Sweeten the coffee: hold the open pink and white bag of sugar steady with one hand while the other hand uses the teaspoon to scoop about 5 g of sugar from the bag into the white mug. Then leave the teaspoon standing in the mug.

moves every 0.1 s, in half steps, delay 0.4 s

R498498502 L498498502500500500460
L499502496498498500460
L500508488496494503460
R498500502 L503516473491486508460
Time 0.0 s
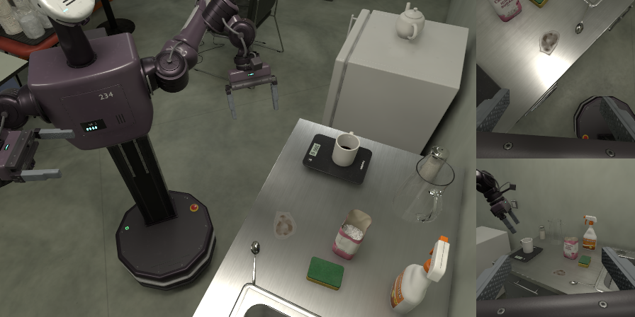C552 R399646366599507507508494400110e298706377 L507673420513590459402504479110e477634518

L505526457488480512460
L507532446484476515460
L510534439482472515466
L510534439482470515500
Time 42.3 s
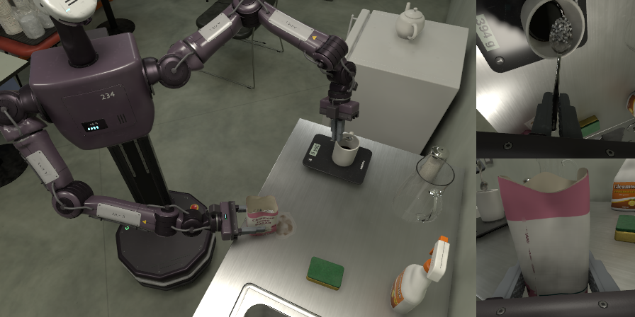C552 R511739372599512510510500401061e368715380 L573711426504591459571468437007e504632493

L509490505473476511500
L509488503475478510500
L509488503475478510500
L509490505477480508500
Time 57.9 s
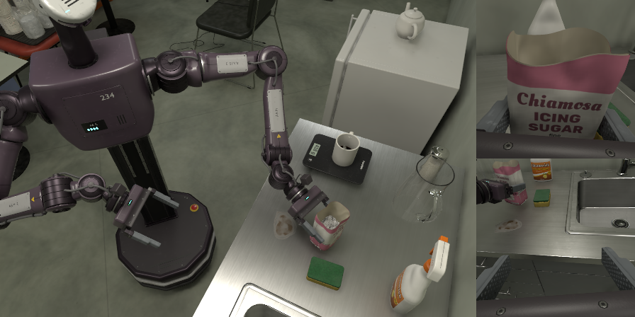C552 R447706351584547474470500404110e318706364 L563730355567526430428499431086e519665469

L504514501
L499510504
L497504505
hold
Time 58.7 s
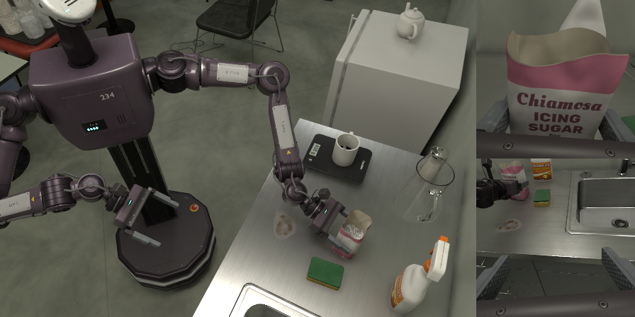C552 R446706351584547474471500404110e317706365 L578736352578525443441500419086e520669455

hold
hold
L496500503502500500524
hold
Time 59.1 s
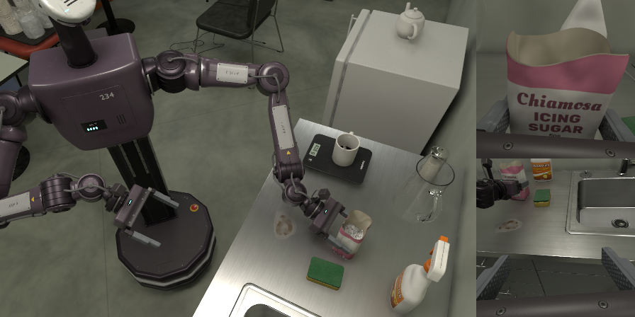C552 R446706351584547474471500404110e318706365 L578736352579525444442500419086e520669455

hold
hold
hold
hold
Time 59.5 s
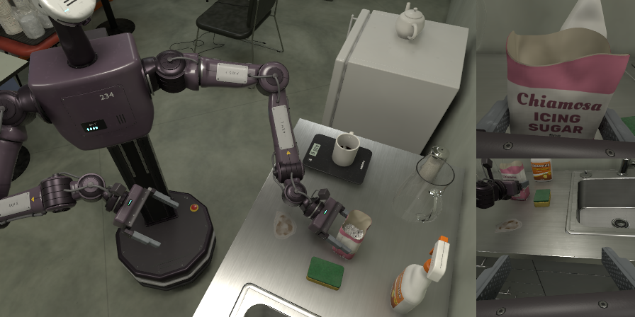C552 R446706351584547474471500404110e318706365 L578736352579525444442500419086e520669454

hold
L491496506
L484494511
L473492521
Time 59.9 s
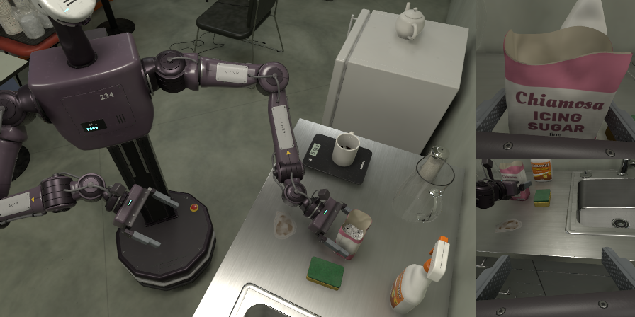C552 R446706351584547474471500404110e318706365 L578736352579526444442500419110e520669454

L461490531
L452488537
L446486538
L444476540503500504500
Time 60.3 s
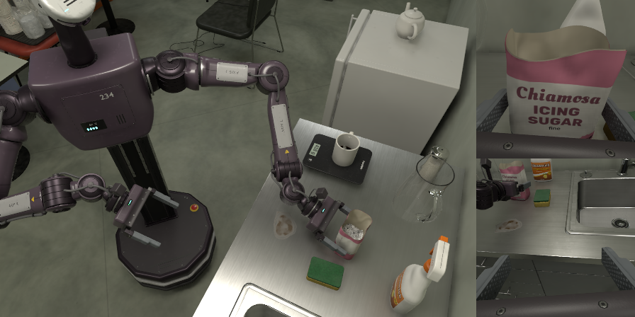C552 R446706351584547474471500404110e318706365 L575736353579526444442500419110e520669456

L444462540506500509500
L448448537509500515500
L451440535513500518500
L455434532513500518500
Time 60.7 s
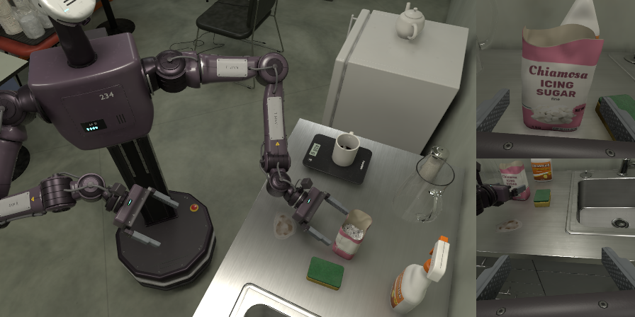C552 R446706351584547474471500404110e318706365 L565734361578527444442501419110e519666463

L458436529513500518500e482496550
R498498500 L462442529513500518500
L473456523511500514500
L485472517508498509500
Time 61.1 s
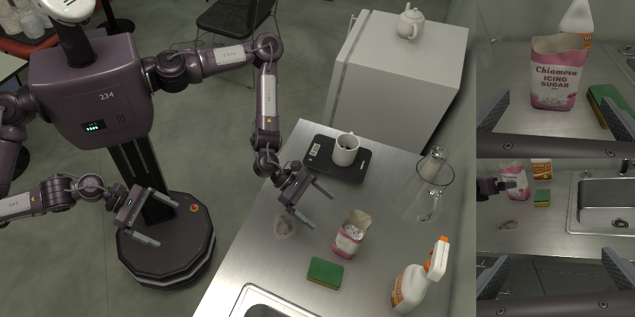C552 R446706351584547474471500404110e318706365 L554723369575540446442500419110e517660478

L493484509
L496492503
hold
hold
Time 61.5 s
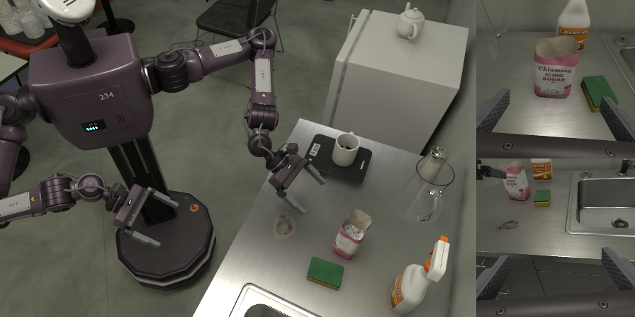C552 R446706351584547474471500404110e318706364 L547712374569552450441500419110e513660486

hold
hold
hold
hold
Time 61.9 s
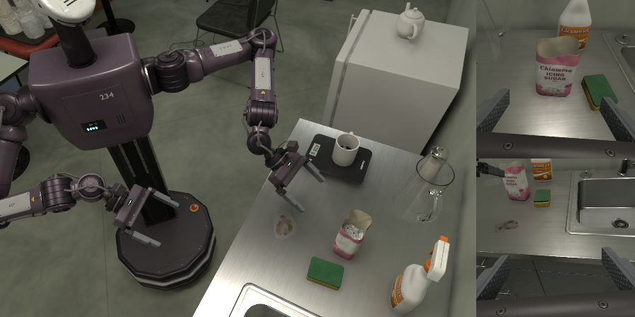C552 R447706351584547474471500404110e318706364 L546711374569553451442500419110e513660486

hold
hold
hold
hold
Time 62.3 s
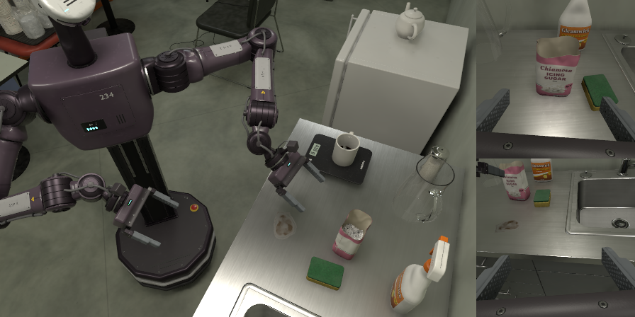C552 R446706351584547474471500404110e318706364 L546711374569553451442500419110e513660486

hold
hold
hold
hold
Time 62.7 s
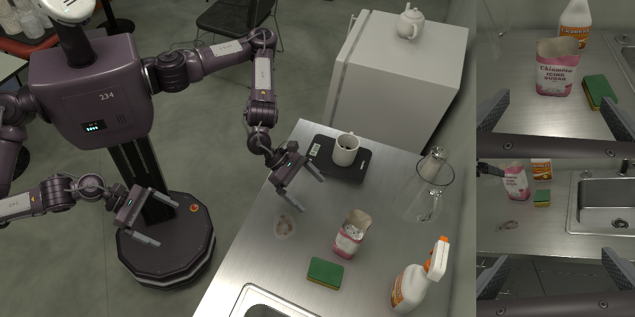C552 R446706351584547474471500404110e318706364 L546711374569553451442500419110e513660486

hold
hold
hold
